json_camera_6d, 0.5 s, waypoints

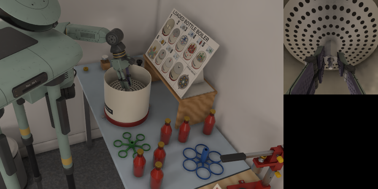R -74 -55 1469, 22 87 44, 60 -47 65, 24. Base. Camera 1810, 6 -78 -63
{"arm": {"position": [-0.074, -0.055, 1.469], "rotation": [-0.771, -0.121, 0.625, 0.599, -0.471, 0.648], "gripper": 0.024}, "base": [0.000, 0.000, 0.000]}

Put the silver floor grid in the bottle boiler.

{"arm": {"position": [-0.078, 0.008, 1.520], "rotation": [-0.775, -0.124, 0.620, 0.595, -0.474, 0.649], "gripper": 0.015}, "base": [0.000, 0.000, 0.000]}
